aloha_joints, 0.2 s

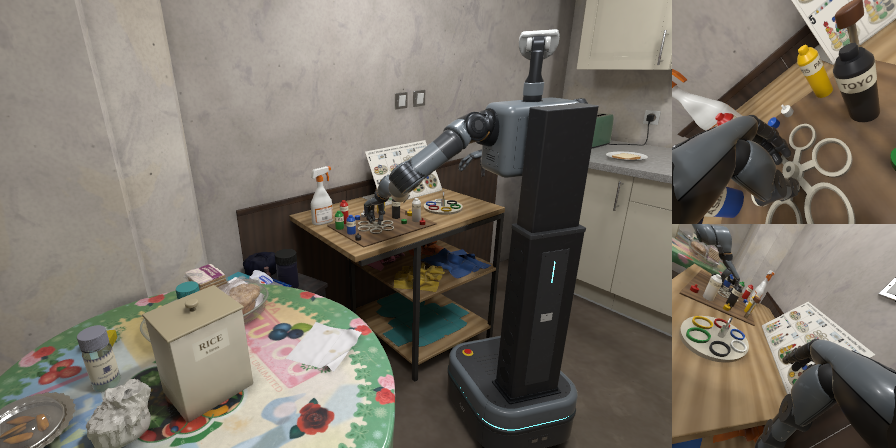R joints 55 26 -22 38 92 -72 -78, 707 -161 135, 7 28 -96, 26 92 29, 96, tips 17 -13 122, 29 106 123, 6 107 125, -18 107 121. L joints -21 63 -17 110 12 -45 69, 440 456 39, 1 0 -100, -91 -42 -1, 30, tips 17 -23 124, 26 -70 125, 6 -70 125, -13 -40 66. Torso joints 745. Base. Camera -1325 985 762, 91 -18 -37, -21 -98 -5
[-0.374, 1.100, -0.297, 1.915, 0.214, -0.780, 1.200, 0.32, 0.017, -0.023, 0.124, 0.026, -0.070, 0.125, 0.006, -0.070, 0.125, -0.013, -0.040, 0.066, 0.961, 0.454, -0.382, 0.668, 1.606, -1.255, -1.356, 1.00, 0.017, -0.013, 0.122, 0.029, 0.106, 0.123, 0.006, 0.107, 0.125, -0.018, 0.107, 0.121, 0.745, 0.000, 0.000, 0.000]

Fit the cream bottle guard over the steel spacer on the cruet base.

[-0.364, 1.080, -0.310, 1.895, 0.197, -0.771, 1.199, 0.21, 0.017, -0.028, 0.124, 0.025, -0.064, 0.125, 0.006, -0.063, 0.125, -0.013, -0.040, 0.066, 0.961, 0.454, -0.382, 0.668, 1.606, -1.255, -1.356, 0.99, 0.017, -0.013, 0.122, 0.029, 0.106, 0.123, 0.006, 0.107, 0.125, -0.018, 0.107, 0.121, 0.745, 0.000, 0.000, 0.000]
